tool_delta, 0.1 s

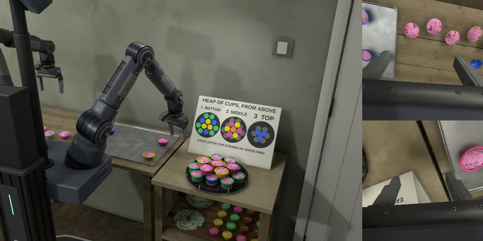R 2 791 1596, 12 98 13, -75 1 66, 78. L -662 613 1746, 0 100 0, -95 0 30, 110. Base. Camera 1644, 1 41 91, 100 -2 0

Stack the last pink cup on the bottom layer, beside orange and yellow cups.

R498557507498500492500 L500500500500500500500
